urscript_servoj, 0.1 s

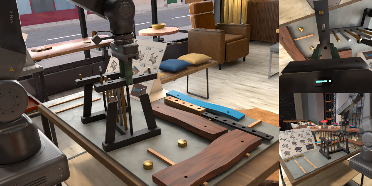R joints 4 18 102 0 60 6, 428 -91 250, 0 0 -100, 18 98 0, 30. Torso joints 492. Base. Camera -71 -845 532, 55 76 -35, 79 -61 -8
servoj([0.0680, 0.3137, 1.7814, -0.0024, 1.0444, 0.1091])
rq_move(186)
set_torso([0.492])
set_base([0.000, 0.000, 0.0000])

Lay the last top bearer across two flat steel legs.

servoj([0.0667, 0.3188, 1.7874, -0.0026, 1.0322, 0.1103])
rq_move(209)
